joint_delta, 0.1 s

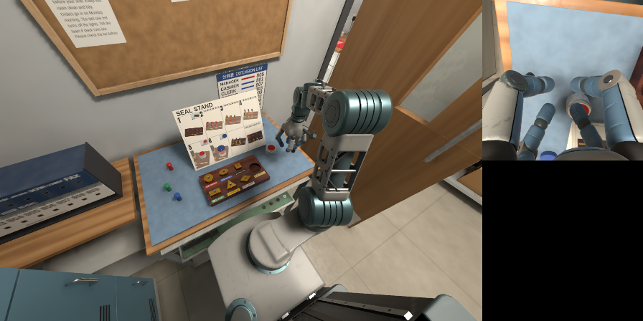R joints 87 -61 16 105 -1 60 -77, 401 -324 107, 0 1 -100, 61 79 0, 38, tips 0 -29 158, 28 0 157, 0 28 157, -29 0 158. Torso joints 529. Base. Head -26 52. Camera 7 130 694, 55 -27 -79, -44 -90 0

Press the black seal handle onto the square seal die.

R489564561424510515425501t500500500i500500500m500500500r500500500 B500500500
